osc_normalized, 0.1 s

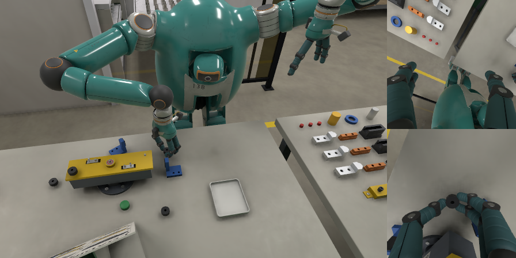R 345 -203 880, 0 0 -100, 77 64 0, 16, tips 0 -17 144, 12 18 146, -12 14 145. L 300 270 1152, 1 0 -100, 42 -91 1, 126, tips 0 75 145, 12 -74 147, -12 -74 147. Base. Camera 918 -227 1548, -70 15 -70, 19 98 2

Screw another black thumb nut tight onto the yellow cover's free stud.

[0.000, 0.000, 0.019, 0.000, 0.000, 0.000, 0.99, 0.000, 0.000, 0.000, 0.000, 0.000, 0.000, 0.000, -0.006, -0.002, 0.000, 0.000, 0.000, 0.000, 0.000, 0.000, -1.00, 0.000, 0.000, 0.000, 0.000, 0.000, 0.000, 0.000, 0.000, 0.000, 0.000, 0.000, 0.000]
